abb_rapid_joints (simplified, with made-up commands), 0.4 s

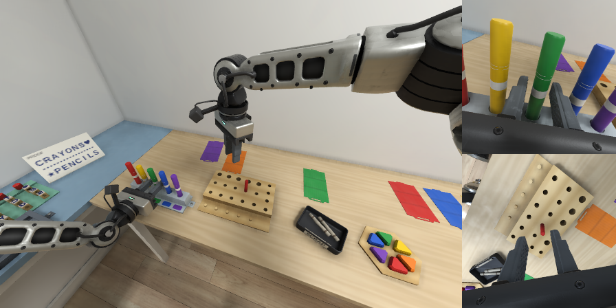R joints 111 4 -108 77 -66 79 -57, 460 30 231, 0 0 -100, 83 55 0, 32. L joints 61 70 -119 107 -70 -54 -34, 469 304 76, 97 -23 -12, -23 -97 0, 31. Torso joints 433. Base. Head 5 40. Camera 125 7 515, 76 6 -65, 8 -100 0
T_ROB_R: MoveAbsJ [110.6,4.1,-108.5,76.6,-65.6,79.3,-56.8], v10, fine, tool0;
T_ROB_R: g_MoveTo 31.5;
T_ROB_L: MoveAbsJ [61.1,70.2,-118.5,107.0,-70.1,-54.1,-34.4], v10, fine, tool0;
T_ROB_L: g_MoveTo 30.7;
Set_torso [432.8];
Set_base [0.0,0.0,0.0];
Set_head [4.6,40.2];

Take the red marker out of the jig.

T_ROB_L: MoveAbsJ [58.4,75.3,-119.9,110.2,-75.4,-56.3,-32.5], v100, fine, tool0;
Set_base [-0.1,0.0,0.0];
